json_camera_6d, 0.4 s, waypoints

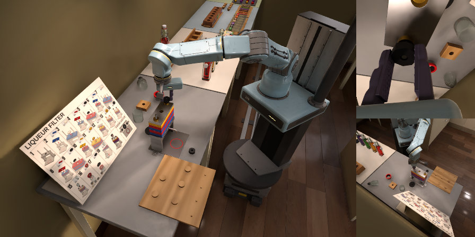R -62 -85 995, -1 72 69, -99 10 -12, 27. Base. Camera 1689, 1 -72 -69
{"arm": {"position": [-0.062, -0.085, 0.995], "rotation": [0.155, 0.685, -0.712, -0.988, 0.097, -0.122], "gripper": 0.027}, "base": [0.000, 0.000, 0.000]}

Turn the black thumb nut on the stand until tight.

{"arm": {"position": [-0.058, -0.095, 1.003], "rotation": [-0.683, 0.503, -0.530, -0.730, -0.487, 0.479], "gripper": 0.019}, "base": [0.000, 0.000, 0.000]}
